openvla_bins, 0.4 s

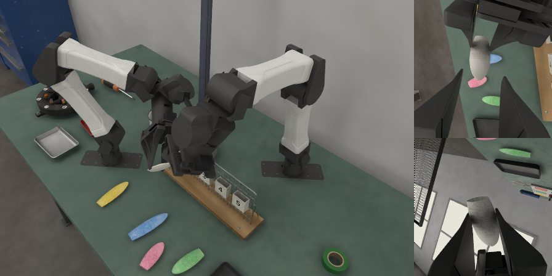R -131 72 822, 10 90 -43, 81 17 55, 33. L -77 41 760, -51 58 64, 83 12 55, 52. Camera 1633, 1 -73 -68

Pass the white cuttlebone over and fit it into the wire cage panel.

128 128 128 128 128 128 110 118 141 141 132 123 127 175
